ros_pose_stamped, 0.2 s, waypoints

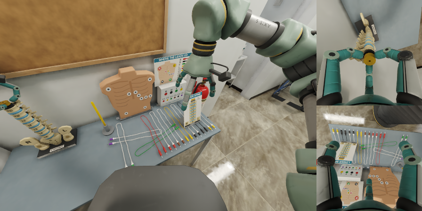R 432 -133 1180, 0 0 -100, 0 100 0, 142, tips 0 -82 147, 71 41 147, -71 41 147. L 437 621 1130, 0 -1 -100, -83 -55 1, 30, tips 0 22 132, 20 -12 132, -20 -12 133. Base. Camera 108 1 1431, 72 -1 -69, -2 -100 0
right_pose: {position: {x: 0.4322, y: -0.1329, z: 1.1799}, orientation: {x: 0.000, y: -1.000, z: 0.001, w: 0.001}}
right_gripper: {position: 0.1421}
right_thumb: {thumb_x: 0.0000, thumb_y: -0.0819, thumb_z: 0.1467}
right_index: {index_x: 0.0708, index_y: 0.0408, index_z: 0.1467}
right_middle: {middle_x: -0.0707, middle_y: 0.0408, middle_z: 0.1467}
left_pose: {position: {x: 0.4370, y: 0.6208, z: 1.1302}, orientation: {x: 0.881, y: -0.473, z: 0.001, w: 0.004}}
left_gripper: {position: 0.0298}
left_thumb: {thumb_x: 0.0000, thumb_y: 0.0223, thumb_z: 0.1325}
left_index: {index_x: 0.0205, index_y: -0.0117, index_z: 0.1322}
left_middle: {middle_x: -0.0198, middle_y: -0.0116, middle_z: 0.1328}
base: {forward: 0.0000, left: 0.0000, turn_left: 0.000}

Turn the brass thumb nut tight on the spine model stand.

right_thumb: {thumb_x: 0.0000, thumb_y: -0.0818, thumb_z: 0.1467}
right_index: {index_x: 0.0707, index_y: 0.0408, index_z: 0.1468}
left_pose: {position: {x: 0.4368, y: 0.6208, z: 1.1302}, orientation: {x: 0.796, y: -0.606, z: 0.001, w: 0.005}}
left_gripper: {position: 0.0238}
left_thumb: {thumb_x: 0.0000, thumb_y: 0.0209, thumb_z: 0.1325}
left_index: {index_x: 0.0179, index_y: -0.0104, index_z: 0.1322}
left_middle: {middle_x: -0.0166, middle_y: -0.0103, middle_z: 0.1327}
base: {forward: -0.0001, left: 0.0001, turn_left: 0.000}
